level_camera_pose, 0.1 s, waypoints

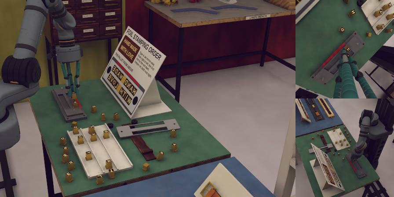R -303 786 1534, 9 97 -22, 39 -23 -89, 21. Base. Camera 853, 1 47 88, 100 -2 0
R424697633509597478539477411021 B500500500

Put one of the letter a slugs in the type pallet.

R424697633509597478538477411016 B500501500
